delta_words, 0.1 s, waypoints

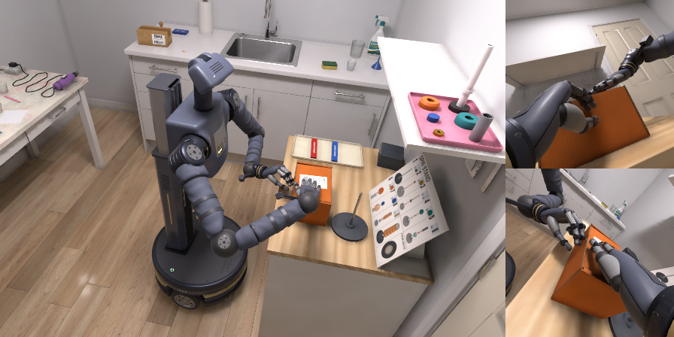R 257 993 986, 5 96 28, 24 -28 93, 29, tips 56 104 74, 27 142 98, 2 154 101, -20 145 97, -40 123 86. L 209 991 1085, 69 28 -67, -33 94 6, 16, tips 15 -31 125, 23 -62 126, 7 -61 125, -10 -40 66, -21 -39 60. Base. Camera 1079, 4 64 77, 100 -6 0

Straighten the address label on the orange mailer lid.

R left 20 away 3 tipnear 2 tipleft 1 close 4i500499501m504492508r503494506l500500500 L right 3 down 1 ccw 1 open 1t499499499m500498502l500500500 B500500500
